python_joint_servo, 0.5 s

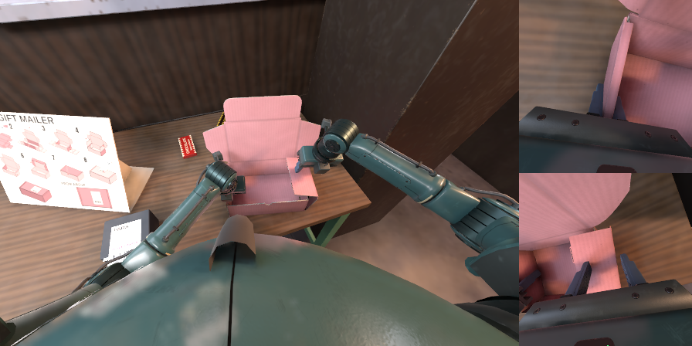R joints 37 41 -49 102 44 -79 44, 501 -197 884, 34 11 -93, 3 -99 -10, 53. L joints 23 6 -42 86 5 -83 41, 491 59 799, 38 0 -92, -1 -100 -1, 9. Torso joints 463. Base. Head -5 52. Camera 101 -7 1385, 62 -6 -78, -9 -100 0
right.servo_j([0.653, 0.708, -0.864, 1.777, 0.770, -1.374, 0.773])
right.gripper.move(0.053)
left.servo_j([0.400, 0.112, -0.725, 1.508, 0.089, -1.447, 0.707])
left.gripper.move(0.009)
torso.move(0.463)
base.move(0.000, 0.000, 0.000)
head.move(-0.092, 0.902)

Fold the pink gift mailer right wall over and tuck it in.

right.servo_j([0.629, 0.598, -0.971, 1.764, 0.533, -1.415, 0.910])
right.gripper.move(0.039)
left.servo_j([0.384, 0.115, -0.738, 1.463, 0.079, -1.375, 0.707])
left.gripper.move(0.000)
torso.move(0.462)
